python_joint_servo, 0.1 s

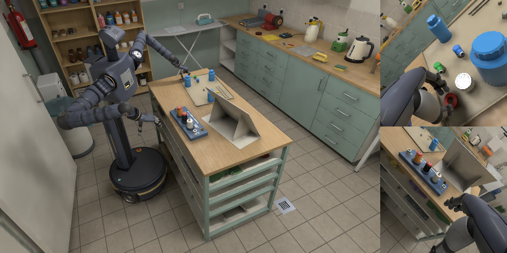R joints 128 89 -117 111 115 -68 -36, 432 -362 1093, 0 0 -100, 56 83 0, 96, tips 15 -12 123, 21 106 124, 4 106 125, -13 107 122, -28 104 102. L joints 49 111 -94 101 54 -14 56, 307 653 884, 0 0 -100, -87 -50 0, 26, tips 15 -27 124, 24 -67 125, 7 -67 125, -10 -40 66, -21 -39 60. Torso joints 730. Base. Camera 994 -1260 1930, -26 73 -63, 96 29 -5
right.servo_j([2.227, 1.555, -2.050, 1.939, 2.009, -1.191, -0.627])
right.gripper.move(0.096)
right.move_thumb(0.015, -0.012, 0.123)
right.move_index(0.021, 0.106, 0.124)
right.move_middle(0.004, 0.106, 0.125)
right.move_ring(-0.013, 0.107, 0.122)
right.move_little(-0.028, 0.104, 0.102)
left.servo_j([0.860, 1.929, -1.642, 1.758, 0.941, -0.248, 0.985])
left.gripper.move(0.026)
left.move_thumb(0.015, -0.027, 0.124)
left.move_index(0.024, -0.067, 0.125)
left.move_middle(0.007, -0.067, 0.125)
left.move_ring(-0.010, -0.040, 0.066)
left.move_little(-0.021, -0.039, 0.060)
torso.move(0.730)
base.move(0.000, 0.000, 0.000)

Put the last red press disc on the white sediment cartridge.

left.servo_j([0.867, 1.929, -1.652, 1.758, 0.931, -0.245, 0.992])
left.gripper.move(0.044)
left.move_thumb(0.015, -0.015, 0.124)
left.move_index(0.024, -0.079, 0.125)
left.move_middle(0.007, -0.078, 0.125)
